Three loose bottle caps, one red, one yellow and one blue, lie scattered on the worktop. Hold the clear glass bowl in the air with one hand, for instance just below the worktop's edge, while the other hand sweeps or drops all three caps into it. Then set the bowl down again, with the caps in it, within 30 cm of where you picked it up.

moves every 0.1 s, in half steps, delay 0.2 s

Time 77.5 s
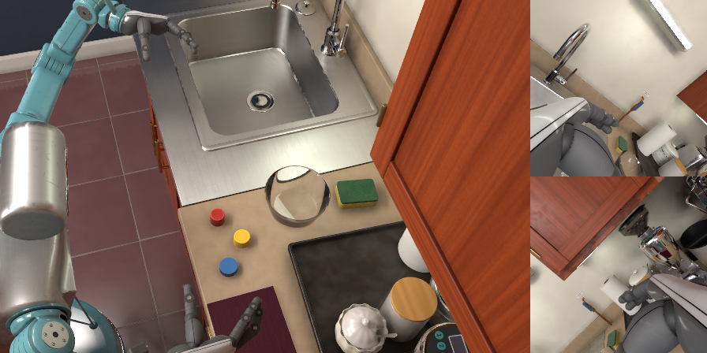C555 R499735346515507599598510484096t515488623i521606624m504606625e457799280 L465741495549510413414485450096t515512623i521394624m504394625e382795532

hold
Rm500498500
Ri498500500m500481499
Ri496500500m500456485
Ri495500500m501446462
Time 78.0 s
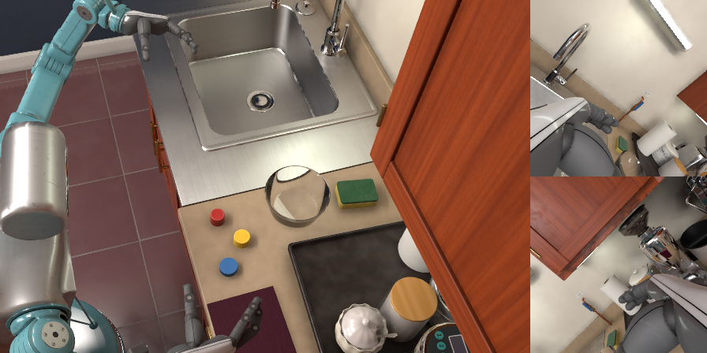C555 R499735346515507599598510484096t515488623i521606624m504600625e457799280 L465741495549510413414485450096t515512623i521394624m504394625e382795532

Rm502460457
Ri498500500m502483470
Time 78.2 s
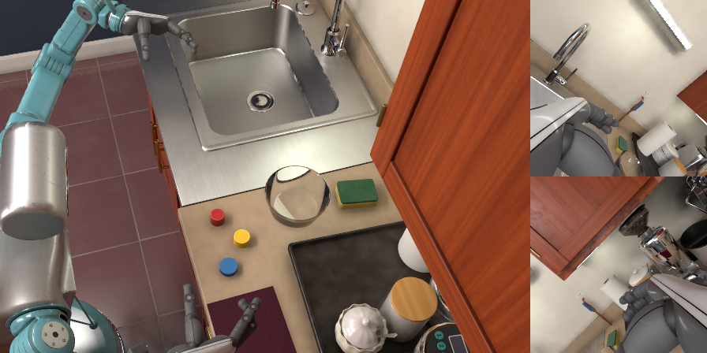C555 R499735346515507599598510484085t515488623i518605624m504571617e457799280 L465741495549510413414485450096t515512623i521394624m504394625e382795532

hold
Rm500499494
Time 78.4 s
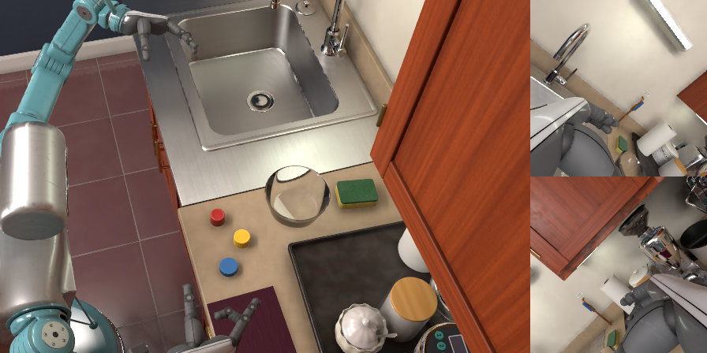C555 R499735346515507599598510484071t515488623i516604624m506544582e457799280 L465741495549510413414485450096t515512623i521394624m504394625e382795532

Ri500499500m500500495
R503508517494498499500t500506501i500494501 L508506489506500499500t500494501i500506501m500506500
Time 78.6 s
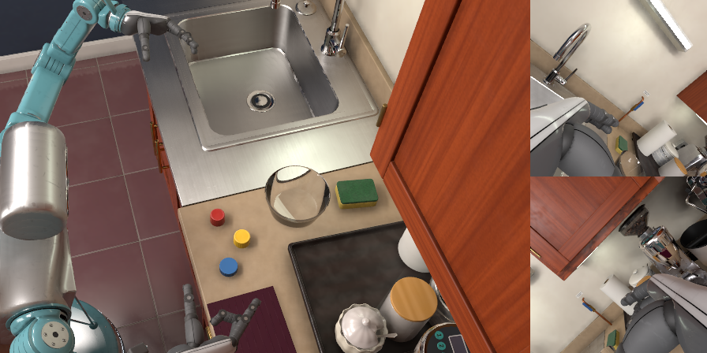C555 R499735346515507599598510484072t515488623i516605624m506543578e457799280 L465741495549510413414485450096t515512623i521394624m504394625e382795532

R509522540486496499500t500511501i500489501 L521514475518498499500t500489501i500511501m500512500
R513532561480496500500t500512501i500486501 L531520463527496499500t500489501i500512501m500512500
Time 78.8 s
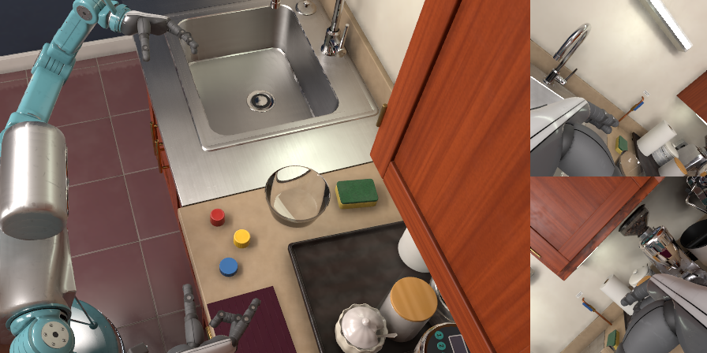C555 R499736346515507599598510484071t515488623i516604624m506543575e457799280 L465741495549511413415485450096t515512623i521395624m504394625e382795532

R514538574476496499500t500513500i500493500e515474507 L535524454531496498500t500488500i500511500m500512500
R513542582474494499500t500505500i500494500 L538526452535494497500t500488500i500511500m500512500
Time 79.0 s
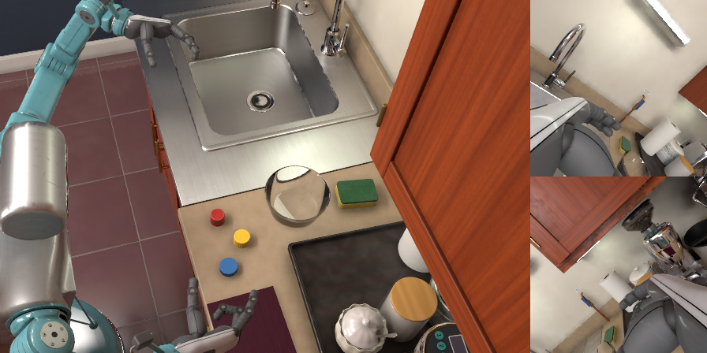C555 R500739352513514598599509486059t515496624i516596625m506544574e456798280 L468743492549518415415490448085t515504624i521404626m504403625e384795532

R517544585472494499500t500505500 L542528451535494497500t500488500i500511500m500512500
R517542583472494497500t500505500i500494500 L540526451535496497500t500496500i500501500m500501500
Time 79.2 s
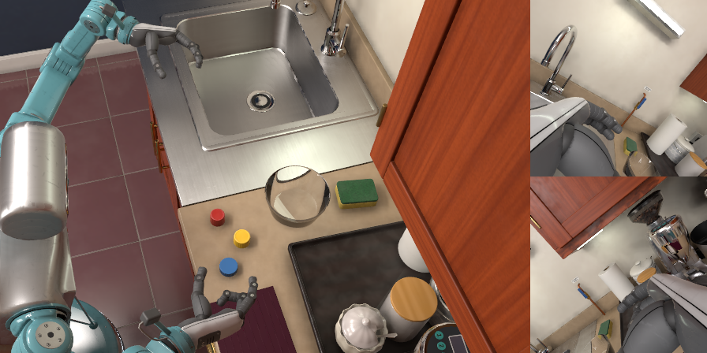C555 R501743360512523597599507487049t515503624i516590625m506544574e457794281 L472746487551527418416497446072t515497624i521410626m504410625e388794531

R515542584474494497500t500511500i500489500m500500497 L538526450535496497500t500486499i500508499m500504499
R515542584474494499500t500501500i499500500m500500501 L538528450535494497500t500497500i500504500m500504500
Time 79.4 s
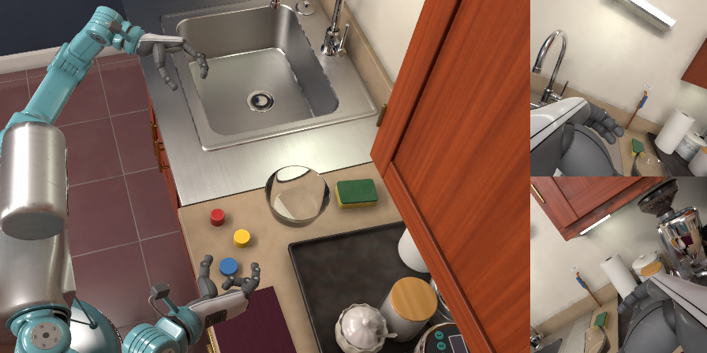C555 R503749369510533594599505488046t515505624i516588625m506544574e463793285 L476750481553537424417506445057t515490624i521417626m504417625e393793530

R515542584474494499500m500500501 L540528449535494498500i500501500m500501500
R514540578474494499500 L540526449535496498500t501489498i500508499m500506499
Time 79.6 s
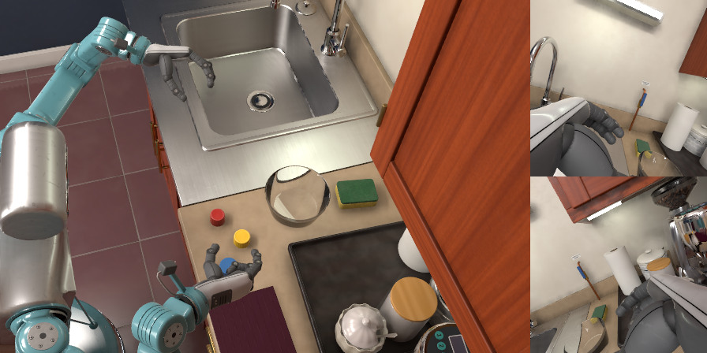C555 R504754378508542590599503490036t515511624i516581625m506544573e470792292 L481753476555547431418514445050t515484624i521420625m504417625e399792529

R513538570476496497500i500502500 L540528449533496496500t500501500i500501500m500501500
R511530559482496499500 L538528448533496496500i500499500
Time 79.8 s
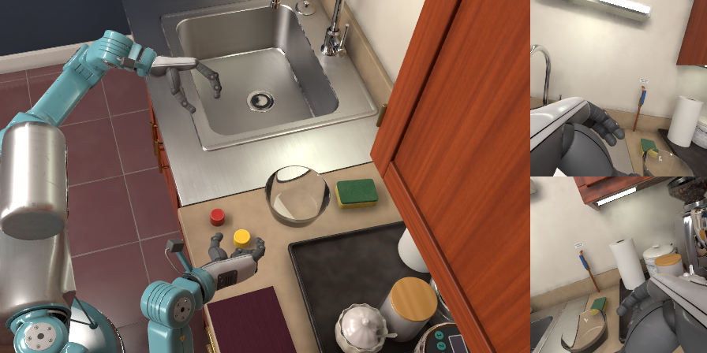C555 R506758387506551586600502492041t515508624i515586625m506543574e476790299 L485756471556555438419522445050t515485624i521420625m504419625e405790527

R507524548486496499500 L538528448535496497500
R505516529490498500500 L538528448535494497500
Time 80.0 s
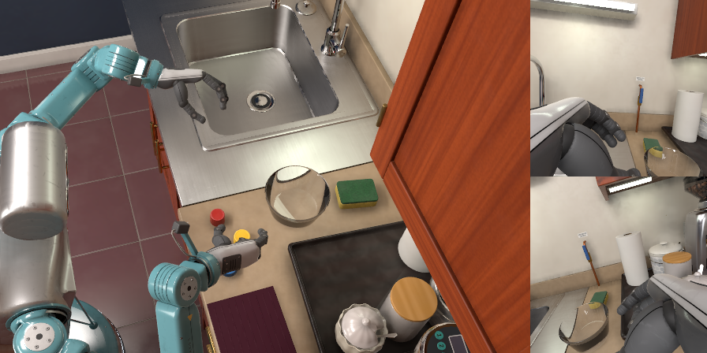C555 R507763394505558581600500494043t515507624i515587625m506544574e480789306 L490760466558562447420529447043t516481624i521424625m504421625e411789524

R502506513496500499500 L538530448535494497500
L540530449535496497500
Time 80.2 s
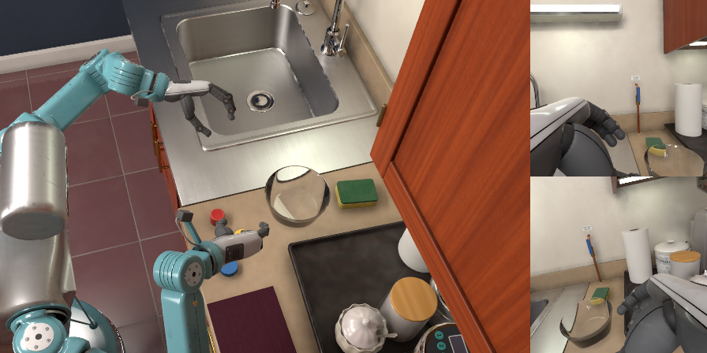C555 R508765399503562578600500495043t515507624i515587625m506544574e482788311 L494763461559568456421537451049t515485624i521421625m504421625e417787520

L540530449535496498500e547478458
L538530448535496498500
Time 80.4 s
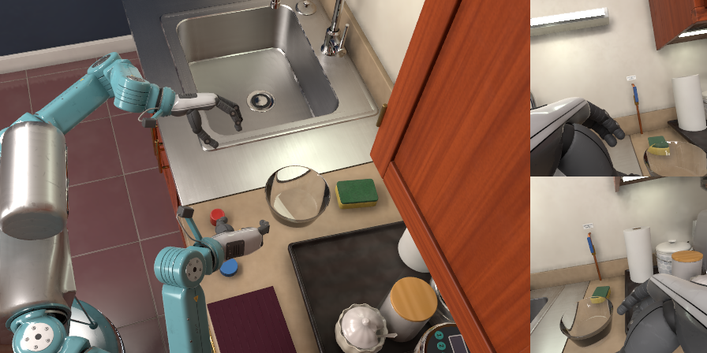C555 R508765400504563577600500495043t515507624i515587625m506544574e483788312 L498767455561572467423545455049t515485624i521421625m504420625e423786516

L538530448535494497500
L541530447533494496500
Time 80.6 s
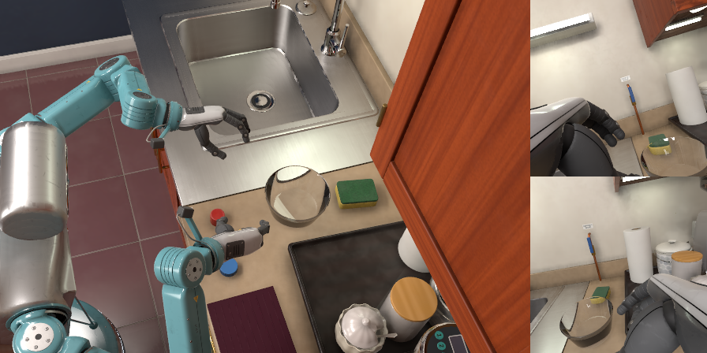C555 R508765400504563578600500495043t515507624i515587625m506544574e483788312 L504771449562576481424552461049t515485624i521421625m504420625e431782509

L541530447533496496500
L538530450533496496500
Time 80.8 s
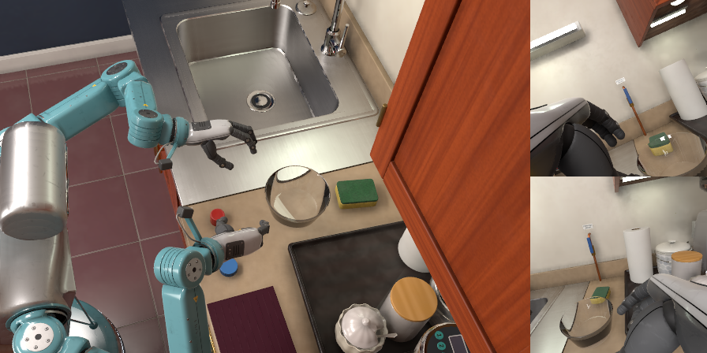C555 R508765400504563578600500495043t515507624i515587625m506544574e483788312 L508774444563577492426558467049t515485624i521421625m504420625e436781503

L533528455531496498500e530484449
L527522462527496499500
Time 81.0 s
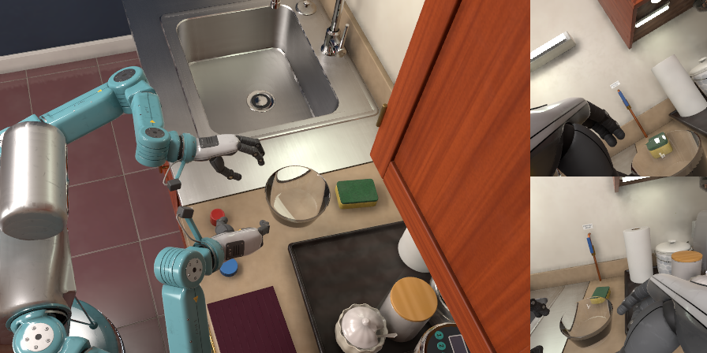C555 R508765400504563578600500495043t515507624i515587625m506544574e483788312 L513777439564577503427562473049t515485624i521421625m504420625e440780497

R500500500 L524518470521498498500
L516512481513500498500
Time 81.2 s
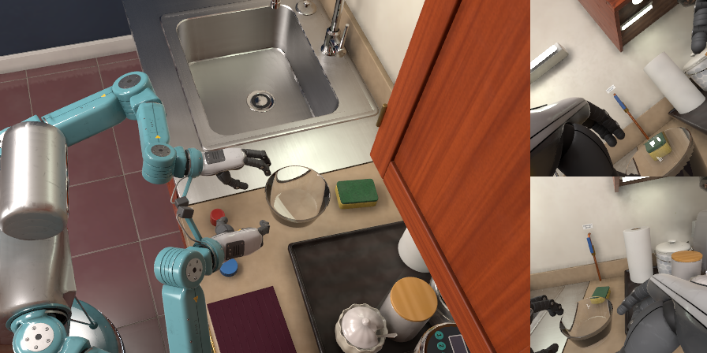C555 R508765400504563578600500495043t515507624i515587625m506544574e483788312 L515779436564576510427565477049t515485624i521421625m504420625e442779494

hold
hold
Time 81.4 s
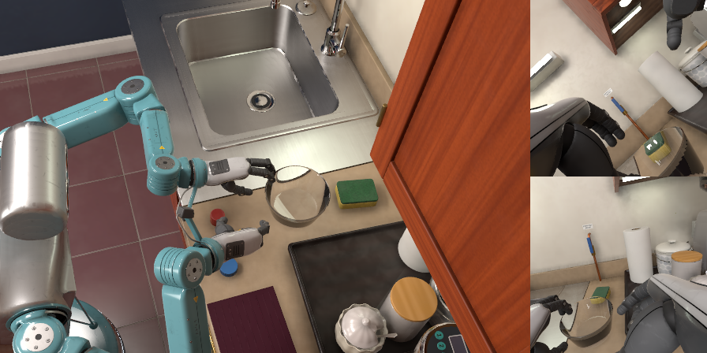C555 R508765400504563578600500495043t515507624i515587625m506544574e483788312 L518781433565574516428567482049t515485624i521421625m504420625e444778489

L500504500t500499500
L506526499t500495500i500505500m500505500
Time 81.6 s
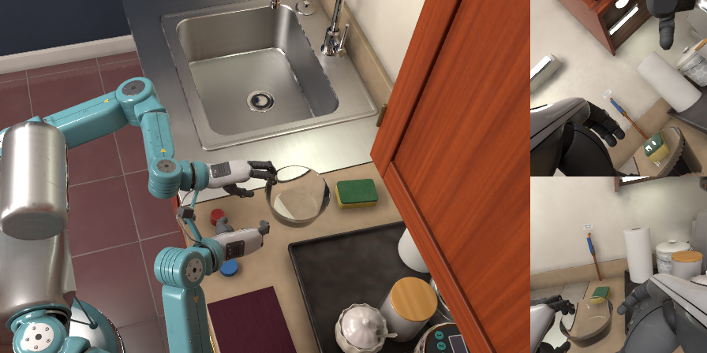C555 R508765400504563578600500495043t515507624i515587625m506544574e483788312 L518781433565574516428567482049t515485624i521421625m504420625e444778488

L514550501
L518560503t500495500i500505500m500505500e502530502
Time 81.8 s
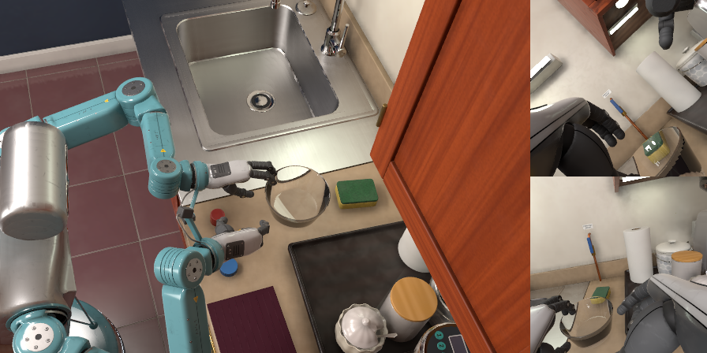C555 R508765400504563578600500495043t515507624i515587625m506544574e483788312 L518782432565574516428567482049t515485624i521421625m504421625e444778488

L518560503t500496500i500505500m500505500e502528502
L516558503t500496500i500505500m500505500e502530500
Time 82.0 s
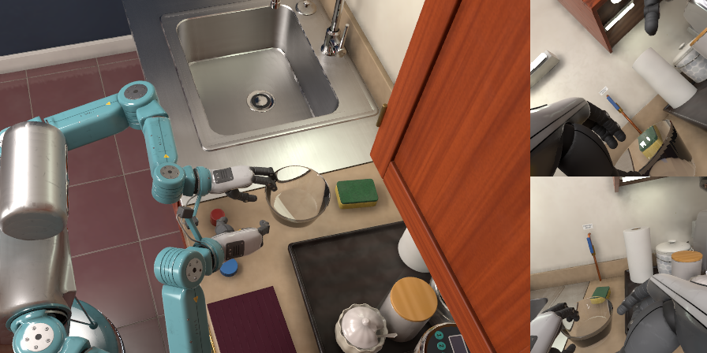C555 R508765400504563578600500495043t515507624i515587625m506544574e483788312 L520789433565575516428567482041t515481624i521425625m504425625e445781489

L516556503t500496500i500505500m500505500e502532500
L513546505t500496500i500505500m500505500e500526500
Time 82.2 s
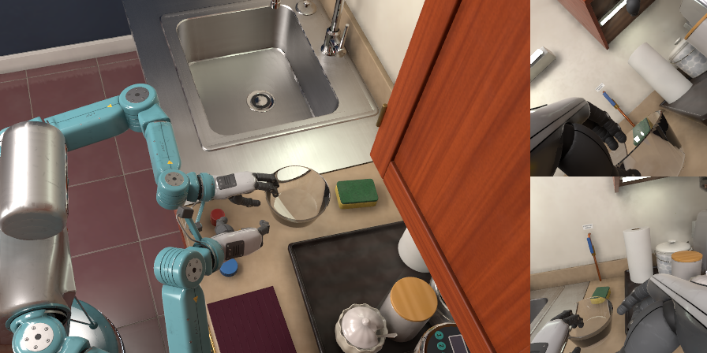C555 R508766400504563578600500495043t515507624i515587625m506544574e483788312 L522797433565574516428567482035t515478624i521429625m504429625e445786489

L509534504t500496500i500505500m500505500e500520500
L506520501t500496500i500505500m500505500e500510498
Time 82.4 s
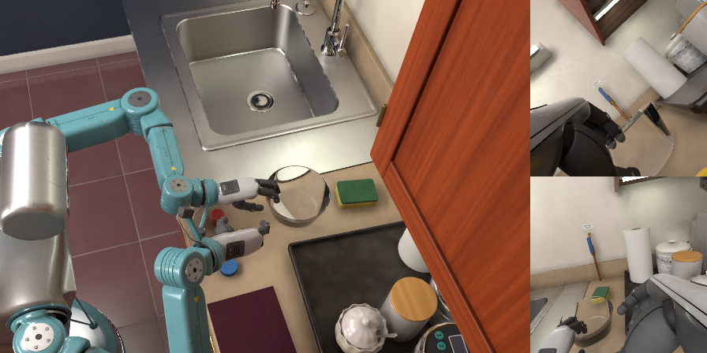C555 R508766400504563578600500495043t515507624i515587625m506544574e483788312 L523801433565574516428567482031t515477624i521431625m504431625e445788489

Lt500495500i500505500m500505500
L500500500t500495500i500505500m500505500
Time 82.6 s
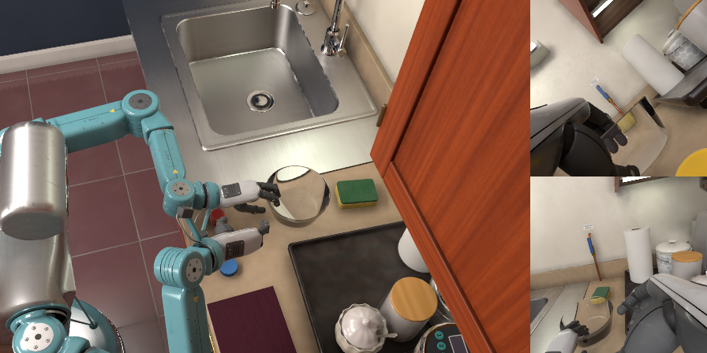C555 R508765400504563578600500495043t515507624i515587625m506544574e483788312 L524804434565574516428567482025t515474625i521434625m504434625e445790489

Lt500495500i500505500m500505500
Lt500495500i500505500m500505500
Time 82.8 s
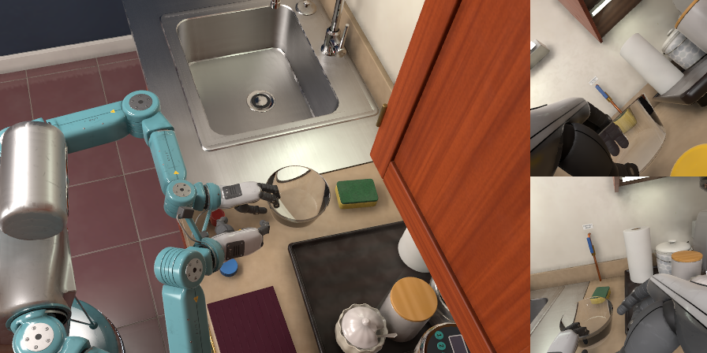C555 R508765400504563578600500495043t515507624i515587625m506544574e483788312 L524804434565574516428567482017t516471625i521438625m504438625e445790489

Lt500495500i500500499m500505500
Lt499495500i500499500m500505500
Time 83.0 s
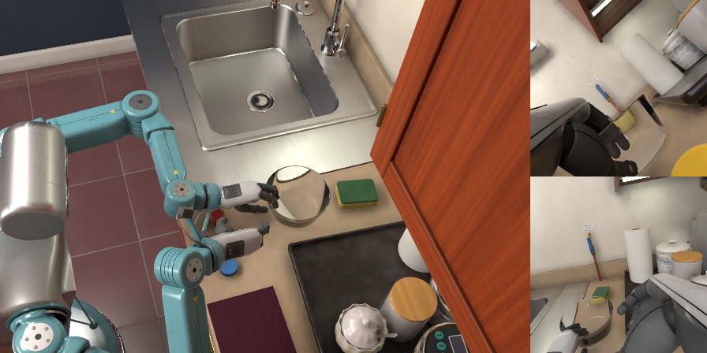C555 R508765400504563578600500495043t515507624i515587625m506544574e483788312 L524804434565574516428567482012t516468625i521440626m504441625e445790489

Lt499495500m500505500
Lt500495500m500503500
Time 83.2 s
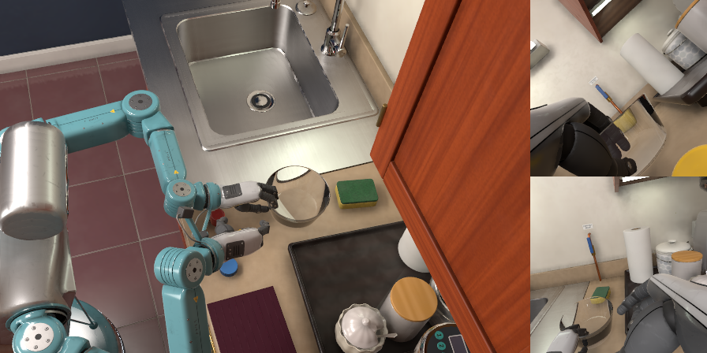C555 R508765400504563578600500495043t515507624i515587625m506544574e483788312 L524804434565575516428567482008t516466625i521441625m504443625e445790489

Lt500498500i500501500m500501500
Lt501493497i500506498m500503498
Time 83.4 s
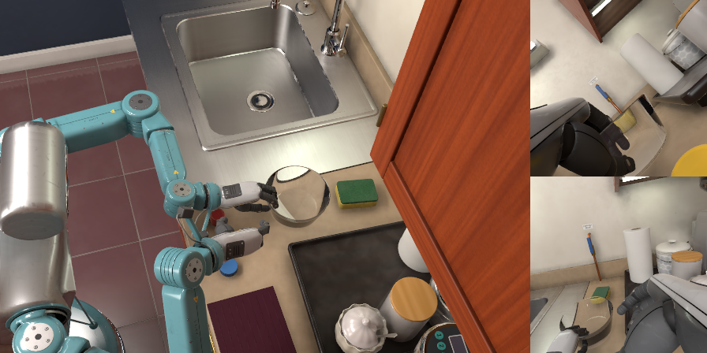C555 R508765400504563578600500495043t515507624i515587625m506544574e483788312 L524804434565574516428567482006t515463625i521439626m504445626e445790489

Lt501487495i499510497m500506497
Lt502482493i499512496m500508496
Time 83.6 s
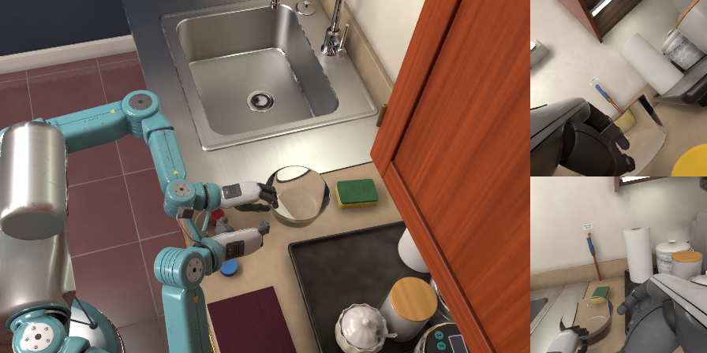C555 R508765400504563578600500495043t515507624i515587625m506544574e483788312 L524804434565575516428567482004t515462625i521440625m504445626e445790489

Li500508497
L500496500500498498500t502486495i500504499m501506497
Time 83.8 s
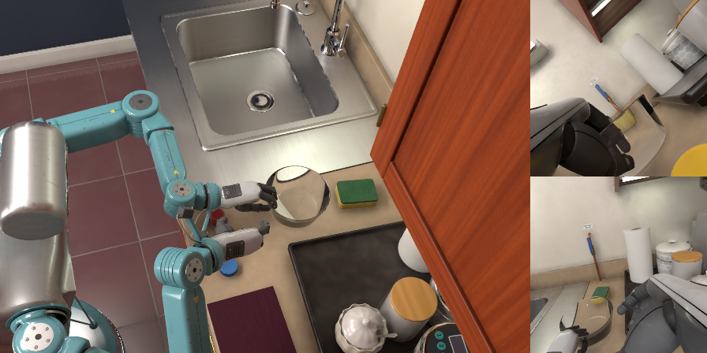C555 R508765400504563578600500495043t515507624i515587625m506544574e483788312 L524804434565575516427566482001t515461624i521444624m504446625e445790489

L500478500t501488496i500503499
L500456502500500498500
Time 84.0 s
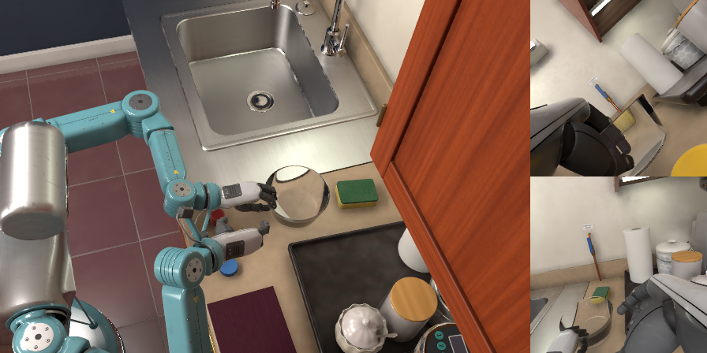C555 R508765400504563578600500495043t515507624i515587625m506544574e483788312 L524804434564575516428566482001t515461624i521445624m504446625e445790489

L493432505500504498500t501485494
L485426513500508498500t502484494i500505499m500506497e485460526
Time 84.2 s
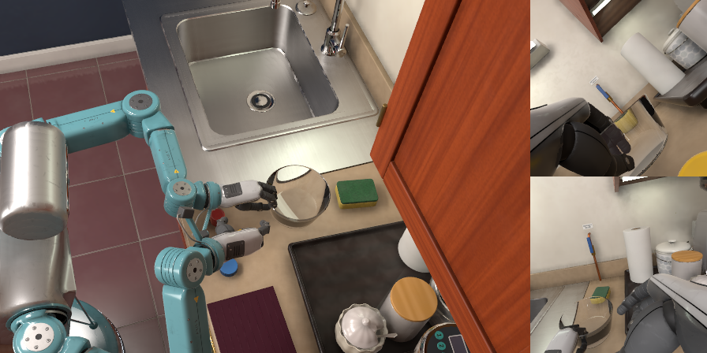C555 R508766400504563578600500495043t515507624i515587625m506544574e483788312 L524802434564575516427566482002t515462624i521444624m505446625e445790489

L476448530501516496500t503481493i499507498m500507497e469474555
R498506500 L467478547501524496500m500508495e453498579
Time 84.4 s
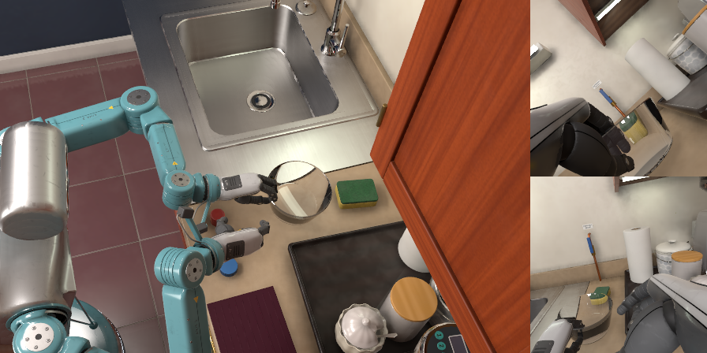C555 R508765400504563578600500495043t515507624i515587625m506544574e483788312 L524795434565575515427566483002t514462624i521444624m505446626e445787489

R500532502 L462498552500528498500t503483493e438512590
R500560500 L460502549500528498500i500507497e433514583
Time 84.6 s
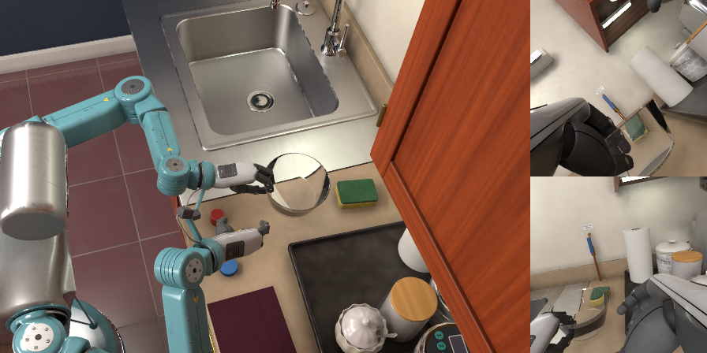C555 R508766399504563578600500495043t515507624i515587625m506544574e483788312 L521790438566574511427567488001t514460624i521444625m505445626e442783494

R498582498 L463504546500526498500e431514574
R500594500 L469506543500524498500
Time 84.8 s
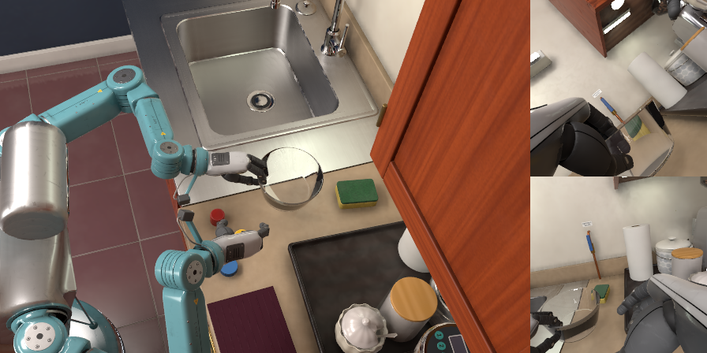C555 R508772400504563578600500495043t515507624i515587625m506544574e482792310 L515790445567574502426567498000t515460624i520444624m505446625e432785508

R498590500 L475502534500518498500
R498580500 L479502525500514498500
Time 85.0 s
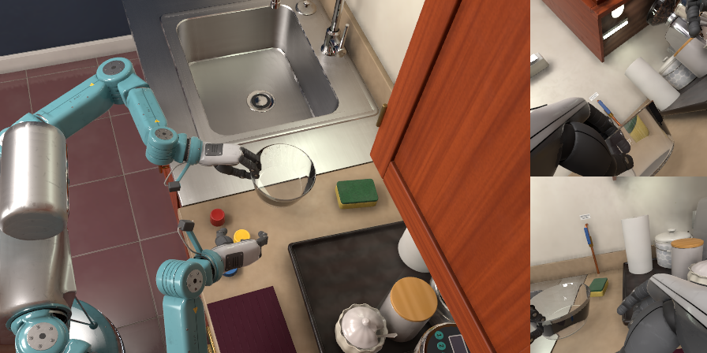C555 R508782400504563578600500495043t515507624i515587625m506544574e480798306 L512791449567574496426567505000t515460624i521444624m505445626e425787515

R500566500 L490500512
R500550500
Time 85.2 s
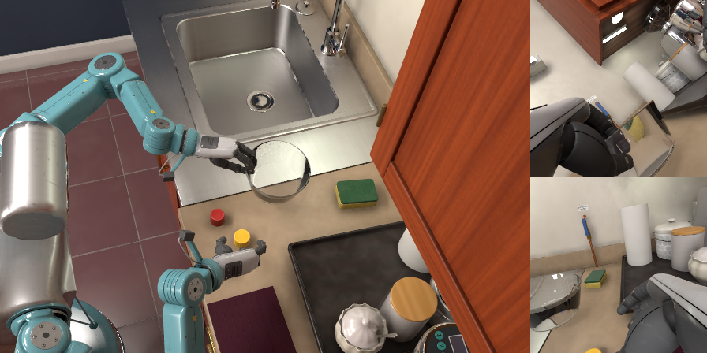C555 R508791400504563578600500495043t515507624i515587625m506544574e477803303 L510792452567574493427567509000t515460624i521444624m505446625e420787518

R498528498 L500498500
L498498500498500498500
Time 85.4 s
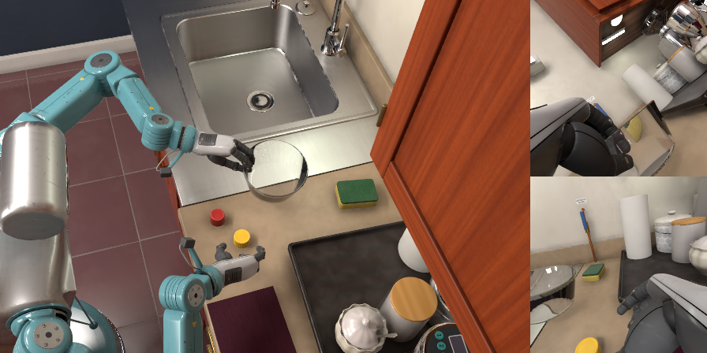C555 R508797400504563578600500495043t515507624i515587625m506544574e475806302 L509792452567574492427567510000t515460624i521444624m505446625e419787519

R500500500
hold
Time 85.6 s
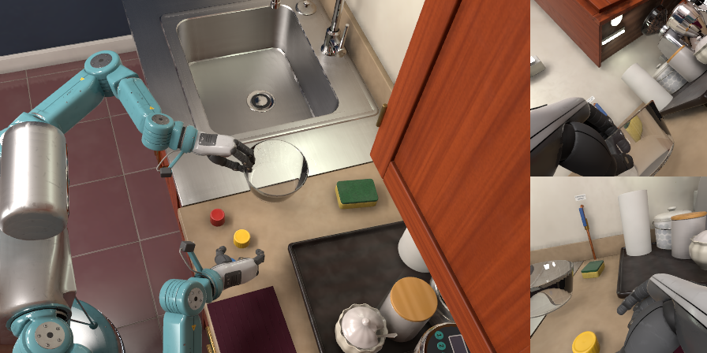C555 R508798399504563578600500495043t515507624i515587625m506544574e475807301 L509792452567574492427567510000t515460624i521444624m505446625e419787519

L500496500
L498490502496500497500
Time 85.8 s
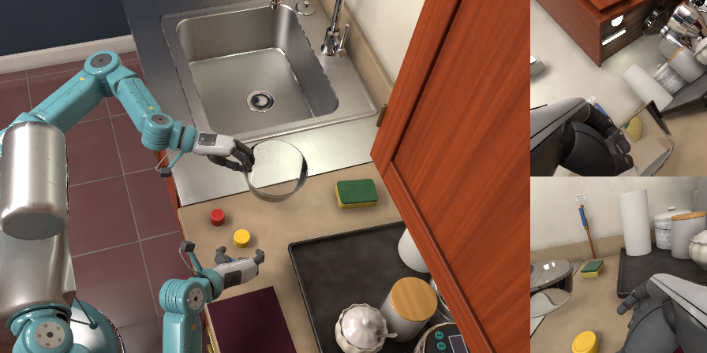C555 R508798400504563578600500495043t515507624i515587625m506544574e475807301 L509792452567574492427567510000t515460624i521444624m505446625e419788519

L498484502491500494500
L498482502491500494500
